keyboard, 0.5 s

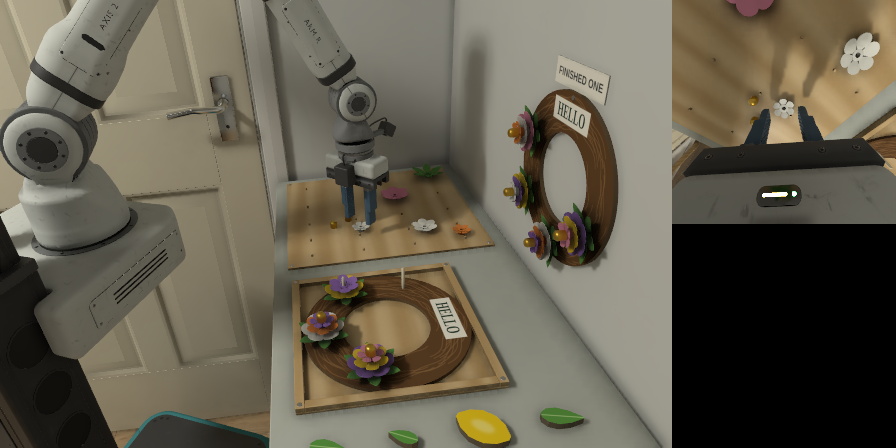R 9 463 843, 1 100 0, 76 -1 -65, 40. Base. Camera 499, -4 50 87, 100 8 0

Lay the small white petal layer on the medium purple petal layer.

> f15 q1 x4
